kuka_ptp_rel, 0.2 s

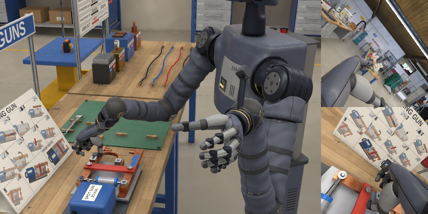R joints 25 19 -30 105 -3 -97 58, 553 -203 90, 0 0 -100, 86 -52 0, 15, tips 17 26 106, 17 68 108, 6 43 74, -10 41 66, -21 39 59. L joints 20 21 31 141 -6 -74 94, 462 489 501, 100 7 4, 8 -99 -11, 96, tips 15 12 123, 21 -106 124, 4 -106 125, -13 -107 122, -28 -104 102. Torso joints 775. Base. Camera 737 1124 872, -30 -86 -41, -95 33 -1

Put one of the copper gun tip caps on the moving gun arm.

R: PTP_REL {A1 0.17, A2 -0.02, A3 0.10, A4 0.30, A5 0.08, A6 -0.44, A7 -0.16}
R: GRIP(15.7)
